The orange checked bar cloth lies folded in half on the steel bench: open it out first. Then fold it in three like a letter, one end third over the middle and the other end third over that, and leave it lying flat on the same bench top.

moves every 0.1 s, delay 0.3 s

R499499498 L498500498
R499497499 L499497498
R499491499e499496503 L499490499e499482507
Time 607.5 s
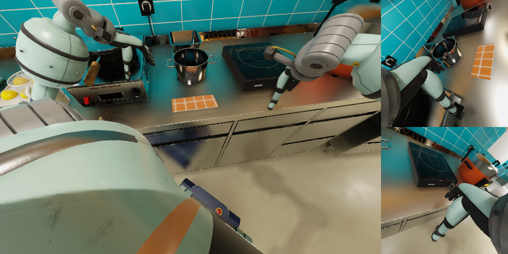C556 R568576332500600500557500582096t515488623i521606624m504606625r487607622e610520250 L453571362499600500442500419096t515512623i521394624m504394625r487393622e386575304

R499482499e499487503 L499481499e499473507
R499474499e499480502 L499474499e499467507
R499472498e499480502 L499473498e499466508
R499474498e499481502 L499474498e499467508
R499476499e499483503 L499476498e499468507
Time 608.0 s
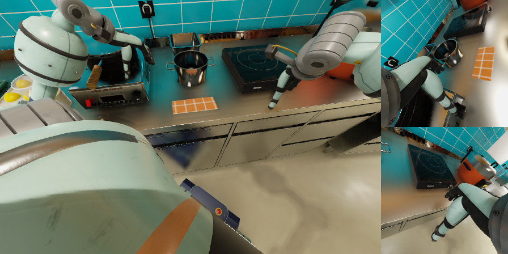C556 R568575332500600500557500582096t515488623i521606624m504606625r487607622e610521250 L452570362499600500442500419096t515512623i521394624m504394625r487393622e386576305

R499479499e499484503 L499478498e500470506
R499478499e499483503 L499478498e500469506
R499479498e499483503 L499479498e499470506
R499483498e499487503 L499484498e499474504
Re499495504 L499492499e500481504
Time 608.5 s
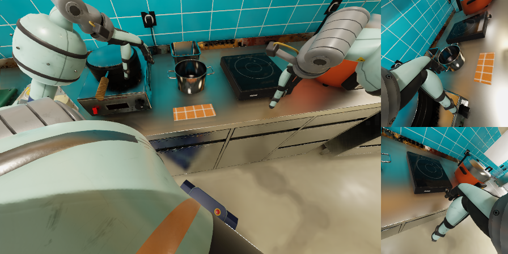C556 R568574332500600500557500582096t515488623i521606624m504606625r487607622e610521250 L452569362499600500442500419096t515512623i521394624m504394625r487393622e386575305

hold
hold
hold
L499498498
hold
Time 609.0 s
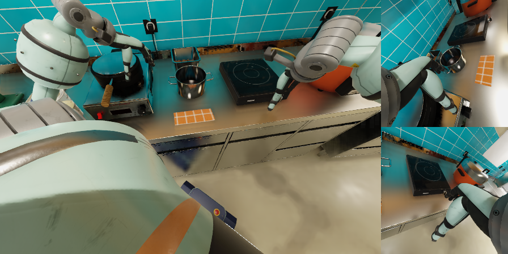C556 R568576332500600500557500582096t515488623i521606624m504606625r487607622e610521250 L452572362499600500442500419096t515512623i521394624m504394625r487393622e386576304

hold
L501498498
L504498499
L506498499500501499500e502490512
L508499499e504491513
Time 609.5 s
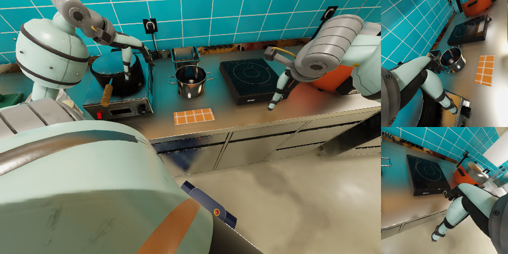C556 R568576332500600500557500582096t515488623i521606624m504606625r487607622e610521250 L452571362499600500442500419096t515512623i521394624m504394625r487393622e386576304

L511499498500501499500e504490515
L513498498500501499500e504488516
L515498497e505488517
L517497498500501499500e506487518
L519498497500502499500e507487519
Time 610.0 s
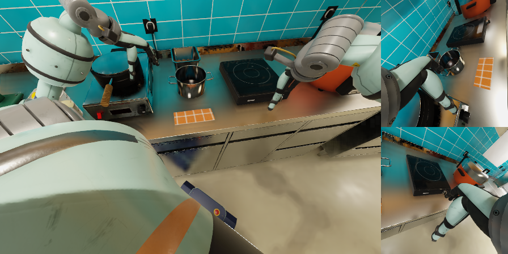C556 R568576332500600500557500582096t515488623i521606624m504606625r487607622e610520250 L457571362500600500441500419096t515512623i521394624m504394625r487393622e388575306

L520498497e507486520
L520498496500501499500e508485520
L520497495500501499500e508485520
L520497495e508486519
L520498495500501499500e510485519
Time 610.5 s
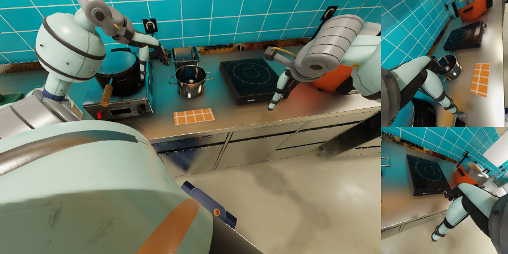C556 R568576332500600500557500582096t515488623i521606624m504606625r487607622e610520250 L467570362501600500440500420096t515512623i521394624m504394625r487393622e391573313

L519498494e511484519
L517499494500500500500e510484518
L516499494500499500500e510483518
L514499495501498500500e510482517
L512500495501498501500e510483516
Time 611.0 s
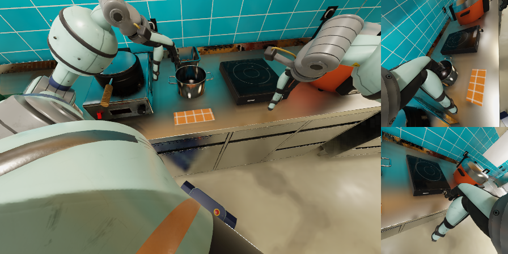C556 R568576332500600500557500582096t515488623i521606624m504606625r487607622e610520250 L479570360501600500438501421096t515512623i521394624m504394625r487393622e394567320

L511500495501498501500e510486515
L509501496501497500500e513488514
L507503496501496500500e514492513
L505503497501496501500e512494512
L503502498501496501500e511494511
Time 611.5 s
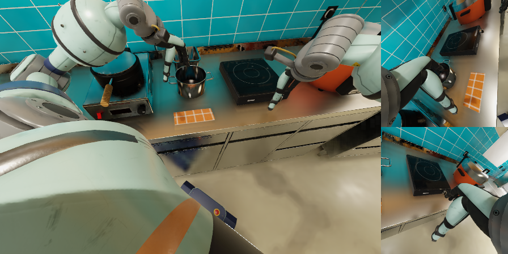C556 R568576332500600500557500582096t515488623i521606624m504606625r487607622e610520250 L487570358499600501441500419096t515512623i521394624m504394625r487393622e395555326

L501503498500495501500e512494511
L498504498500494501500e509495509
L497504499501494500500e507495507
L496504500501494500500e506494506
L494505500500493500500e506495506
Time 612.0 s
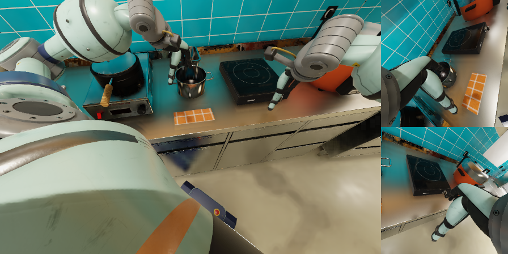C556 R568576332500600500557500582096t515488623i521606624m504606625r487607622e610520250 L489572357497600502448500414096t515512623i521394624m504394625r487393622e396546329

L493504501500493500500e507495506
L492505501500493500500e504497505
L492505501500493500500e504496505
L491505500500494499500e505497504
L491504500500494499500e504498504
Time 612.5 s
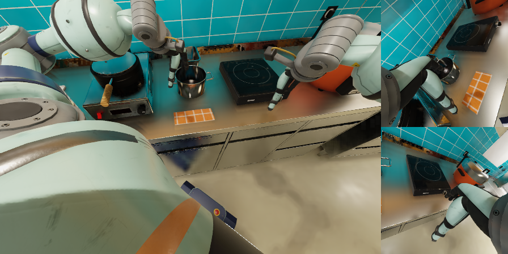C556 R568576332500600500557500582096t515488623i521606624m504606625r487607622e610520250 L487574358496600502459500409096t515512623i521394624m504394625r487393622e394540328

L491505500500494499500e504499505
L492504500500494499500e504498506
L492504500500494499500e505499506
L492503500499495499500e505500506
L493503500499496499500e506500506
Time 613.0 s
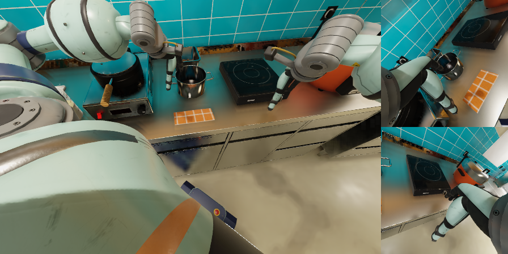C556 R568576332500600500557500582096t515488623i521606624m504606625r487607622e610520250 L483577359498600501469501405096t515512623i521394624m504394625r487393622e392537326

Re499504502 L494503500500496499500e506499506
L495503499500497499500e507499506
L496502499500497499500
L496500499
L497500499500499500500
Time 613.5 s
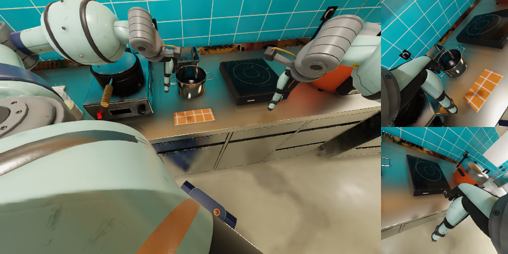C556 R568576332500600500557500582096t515488623i521606624m504606625r487607622e610520250 L480580359499600500478500403096t515512623i521394624m504394625r487393622e390535324

L498500499
hold
hold
hold
hold
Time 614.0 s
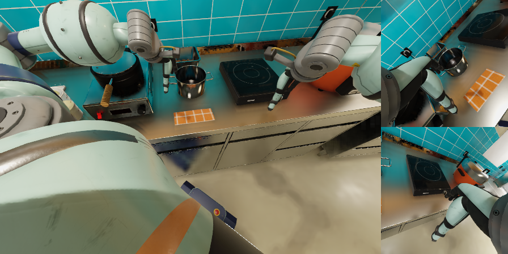C556 R568576332500600500557500582096t515488623i521606624m504606625r487607622e610520250 L479580359500600500480500402096t515512623i521394624m504394625r487393622e389535323

L499499498
L498498497
hold
hold
hold
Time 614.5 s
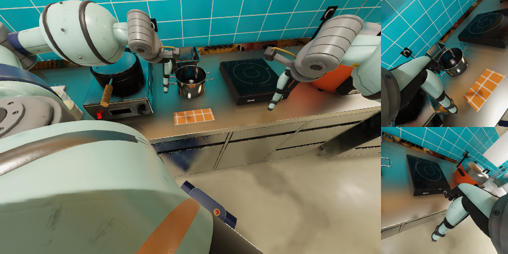C556 R568576332500600500557500582096t515488623i521606624m504606625r487607622e610520250 L479580359500600500480500402096t515512623i521394624m504394625r487393622e389535323

hold
Li499500500m500510500r500504501
Li497500500m500534493r500524499
Li495500500m501554471r501557481
Li495500500m502547457r502558455
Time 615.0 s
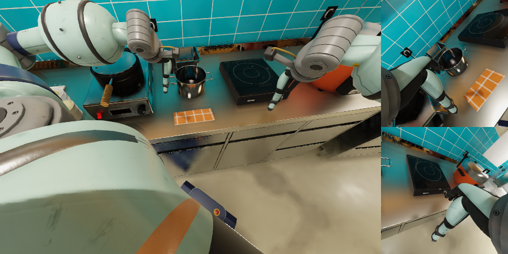C556 R568576332500600500557500582096t515488623i521606624m504606625r487607622e610520250 L479580359500600500480500402096t515512623i521394624m504394625r487393622e389535323

Lm502525463r503536451
Lm501507481
Lm500502493r501501489
Lm500500495r500500495
Lr500499496
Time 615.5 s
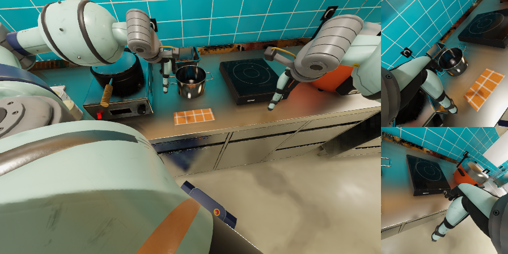C556 R568576332500600500557500582096t515488623i521606624m504606625r487607622e610520250 L479580359500600500480500402072t515512623i515395624m506456581r490460575e389535323

L507508499500496499500t500497501i500509502
L520523498500490499500t500493502i500512502
R499499499 L531536498500485500500t500491501i500513501e552509543
L535540498500484501500t500489501i500511500e559512543
L535539498500484500500t500490500i500504500e564515537
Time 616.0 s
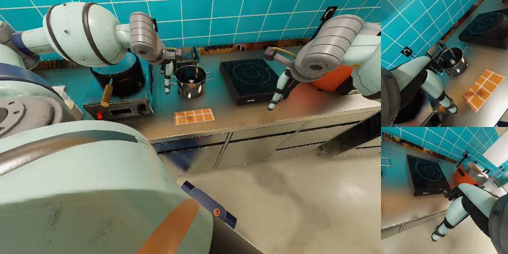C556 R568576332500600500557500582096t515488623i521606624m504606625r487607622e610520250 L481583359500600500484500401068t515511624i515400625m506456575r490460566e390535324

L534539497500484500500t500490500i500504500
L526530496501487500500t500499500i500504500
L512514497t500486500i501520499m500500498r500500498
Lt500500499i500501500m500501500r499500500
L498499499500500499500t500499499i500496500
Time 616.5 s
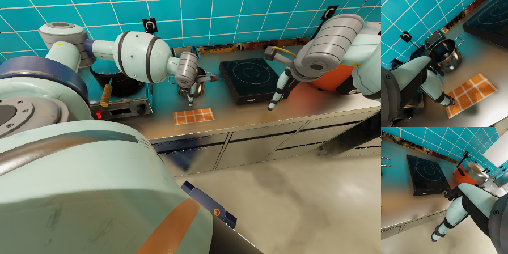C556 R568576332500600500557500582096t515488623i521606624m504606625r487607622e610520250 L499603358500600499512499401045t515495625i515413626m506456575r490460566e415542341

Lt500500499i500493500m500500501r500500501
Lt500499500i500497500
Li500499500
hold
hold
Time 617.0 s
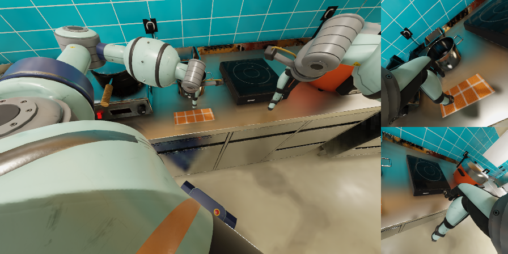C556 R568576332500600500557500582096t515488623i521606624m504606625r487607622e610520250 L501605358501600500515500401039t515490624i515417626m506457574r490460566e421544344

hold
L501517499502500500500
L503535499504500501500
L504545499505500501500e523521504
L504543500505499501500
L502530500
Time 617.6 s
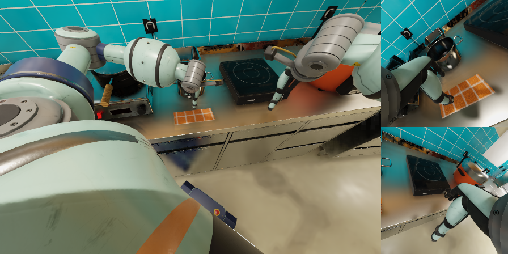C556 R568576332500600500557500582096t515488623i521606624m504606625r487607622e610520250 L501607358501600501515501401040t515491624i515416626m506456575r490460566e422545344

L500516499
L499508498
L499507498
L499505499
hold
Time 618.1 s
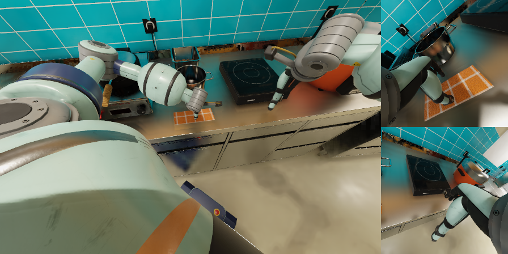C556 R568576332500600500557500582096t515488623i521606624m504606625r487607622e610520250 L503625359499600506516507402040t515491624i515416626m506456575r490460566e428554344

hold
hold
L499500498
L499501498
hold
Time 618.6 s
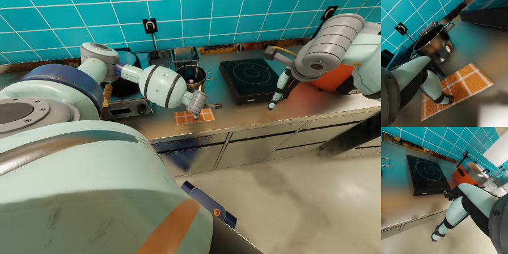C556 R568576332500600500557500582096t515488623i521606624m504606625r487607622e610520250 L503628359499600506516506402040t515491624i515416626m506456575r490460566e428555344

hold
hold
L499501499
L499502499
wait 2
L499502499
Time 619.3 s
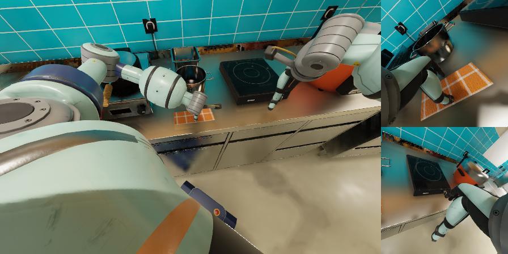C556 R568576332500600500557500582096t515488623i521606624m504606625r487607622e610520250 L503628358499600506516507402040t515491624i515416626m506456575r490460566e428555344

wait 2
L499502499500500500500
L499502499499500500500
L498502499499500500500
hold
Lt500501500
L499502499
